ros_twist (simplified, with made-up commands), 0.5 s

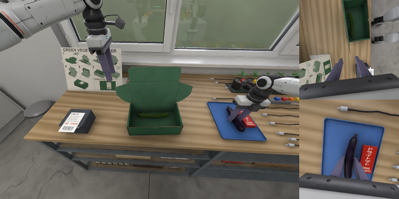R 512 -486 21, 0 0 -100, -6 -100 0, 35. L 584 177 273, 0 0 -100, -100 -2 0, 50. Base. Head 0 45. Camera 151 0 543, 71 0 -71, 0 -100 0

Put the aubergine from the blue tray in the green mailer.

right_twist: {linear: {x: -0.013, y: 0.084, z: 0.126}, angular: {x: 0.00, y: 0.01, z: 0.58}}
right_gripper: {position: 0.032}
left_twist: {linear: {x: 0.000, y: 0.000, z: 0.000}, angular: {x: 0.00, y: 0.00, z: 0.00}}
left_gripper: {position: 0.050}
cmd_vel: {linear: {x: 0.000, y: 0.000}, angular: {z: 0.000}}
head: {pan: 0.00, tilt: 0.00}
